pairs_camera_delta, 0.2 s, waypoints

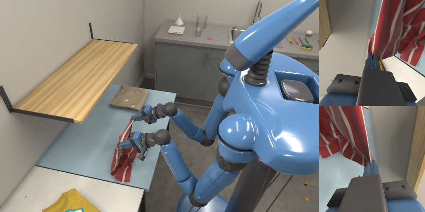R -138 69 1263, -87 23 43, -44 -76 -48, 3. L -181 193 1107, -87 23 43, 44 76 48, 2. Base. Camera 1851, 2 -78 -62

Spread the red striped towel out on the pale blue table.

R: position x=+1 y=-1 z=+0 rotation rx=+0.0 ry=-0.1 rz=+0.1 grip=-3 | L: position x=+1 y=+0 z=+0 rotation rx=-0.1 ry=-0.1 rz=+0.0 grip=-2 | base forward=-42 left=-23 turn_left=+0.0
